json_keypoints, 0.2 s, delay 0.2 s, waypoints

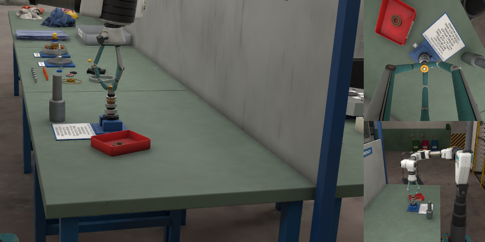R 459 -8 157, 0 0 -100, -28 96 0, 19, tips 0 -16 199, 15 5 199, -12 10 200. Base. Camera -57 -1966 610, 36 89 -27, 93 -36 5
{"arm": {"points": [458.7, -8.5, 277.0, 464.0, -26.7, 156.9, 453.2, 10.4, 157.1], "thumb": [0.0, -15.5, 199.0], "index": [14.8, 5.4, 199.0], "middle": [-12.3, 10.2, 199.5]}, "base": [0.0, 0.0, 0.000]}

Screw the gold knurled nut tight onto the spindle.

{"arm": {"points": [459.1, -8.5, 276.9, 469.7, -27.1, 156.8, 447.7, 11.1, 157.0], "thumb": [0.0, -18.8, 199.2], "index": [17.2, 7.1, 199.3], "middle": [-15.1, 11.5, 199.8]}, "base": [0.4, 0.0, 0.000]}
